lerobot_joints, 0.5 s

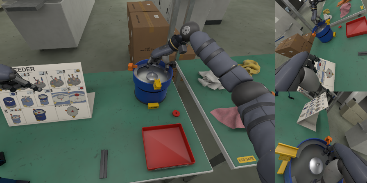R joints 68 32 -49 70 87 -81 -40, 635 -165 1031, -1 1 -100, 35 94 0, 53, tips 15 1 124, 15 93 125, 6 44 74, -10 40 66, -22 39 59. L joints 76 87 -56 116 113 -74 -25, 419 332 1134, 0 0 -100, -58 82 0, 71, tips 15 12 123, 15 -104 124, 6 -44 75, -10 -40 66, -21 -39 60. Torso joints 729. Base. Head -6 48. Camera 129 -8 1439, 67 -7 -74, -11 -99 0
{"right_j1.pos": 68.2, "right_j2.pos": 32.0, "right_j3.pos": -49.2, "right_j4.pos": 70.3, "right_j5.pos": 86.7, "right_j6.pos": -81.2, "right_j7.pos": -40.4, "right_grip.pos": 55, "right_thumb_x.pos": 15.2, "right_thumb_y.pos": 0.8, "right_thumb_z.pos": 124.4, "right_index_x.pos": 14.7, "right_index_y.pos": 93.0, "right_index_z.pos": 125.4, "right_middle_x.pos": 6.3, "right_middle_y.pos": 43.5, "right_middle_z.pos": 73.9, "right_ring_x.pos": -10.2, "right_ring_y.pos": 40.2, "right_ring_z.pos": 65.8, "right_little_x.pos": -21.5, "right_little_y.pos": 39.3, "right_little_z.pos": 59.1, "left_j1.pos": 75.7, "left_j2.pos": 87.1, "left_j3.pos": -56.3, "left_j4.pos": 115.8, "left_j5.pos": 113.4, "left_j6.pos": -74.0, "left_j7.pos": -24.9, "left_grip.pos": 74, "left_thumb_x.pos": 15.1, "left_thumb_y.pos": 12.3, "left_thumb_z.pos": 123.0, "left_index_x.pos": 15.3, "left_index_y.pos": -103.7, "left_index_z.pos": 124.4, "left_middle_x.pos": 6.0, "left_middle_y.pos": -43.7, "left_middle_z.pos": 74.5, "left_ring_x.pos": -9.6, "left_ring_y.pos": -39.7, "left_ring_z.pos": 66.4, "left_little_x.pos": -21.5, "left_little_y.pos": -39.0, "left_little_z.pos": 59.9, "t1.pos": 728.7, "forward.pos": 0.0, "left.pos": 0.0, "turn_left.pos": 0.0, "pan.pos": -6.4, "tilt.pos": 47.9}

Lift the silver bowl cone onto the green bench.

{"right_j1.pos": 67.9, "right_j2.pos": 27.3, "right_j3.pos": -50.3, "right_j4.pos": 62.6, "right_j5.pos": 84.6, "right_j6.pos": -78.0, "right_j7.pos": -44.8, "right_grip.pos": 55, "right_thumb_x.pos": 15.2, "right_thumb_y.pos": 0.0, "right_thumb_z.pos": 124.4, "right_index_x.pos": 14.8, "right_index_y.pos": 93.2, "right_index_z.pos": 125.4, "right_middle_x.pos": 6.3, "right_middle_y.pos": 43.5, "right_middle_z.pos": 74.0, "right_ring_x.pos": -10.3, "right_ring_y.pos": 40.1, "right_ring_z.pos": 65.8, "right_little_x.pos": -21.2, "right_little_y.pos": 39.4, "right_little_z.pos": 59.1, "left_j1.pos": 75.7, "left_j2.pos": 87.1, "left_j3.pos": -56.3, "left_j4.pos": 115.7, "left_j5.pos": 113.5, "left_j6.pos": -74.0, "left_j7.pos": -25.0, "left_grip.pos": 74, "left_thumb_x.pos": 15.0, "left_thumb_y.pos": 12.0, "left_thumb_z.pos": 123.1, "left_index_x.pos": 16.1, "left_index_y.pos": -105.7, "left_index_z.pos": 124.2, "left_middle_x.pos": 6.0, "left_middle_y.pos": -43.7, "left_middle_z.pos": 74.4, "left_ring_x.pos": -9.6, "left_ring_y.pos": -39.7, "left_ring_z.pos": 66.4, "left_little_x.pos": -21.5, "left_little_y.pos": -38.5, "left_little_z.pos": 59.8, "t1.pos": 728.7, "forward.pos": -0.2, "left.pos": 0.0, "turn_left.pos": 0.0, "pan.pos": -6.5, "tilt.pos": 48.0}
